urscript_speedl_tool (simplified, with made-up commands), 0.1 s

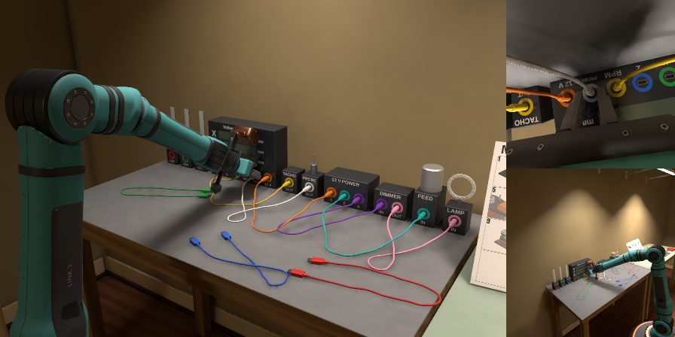R -17 516 1384, 51 54 68, -80 0 60, 22. Camera 561, -1 34 94, 100 3 0

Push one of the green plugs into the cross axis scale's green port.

speedl(in_tool([-0.024, 0.008, -0.109, 0.04, 0.00, 0.02]), a=5)
rq_move(205)
